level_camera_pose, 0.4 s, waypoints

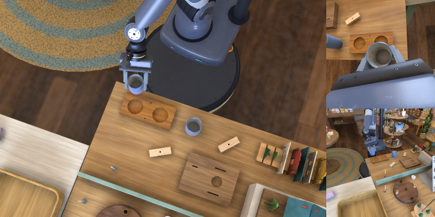R -101 1280 404, -6 79 -61, -100 0 10, 57. Base. Camera 1374, 0 97 24, 100 0 0
R475820351494579439400500510057 B500500500

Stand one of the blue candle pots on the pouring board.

R473824336494579438400499509047
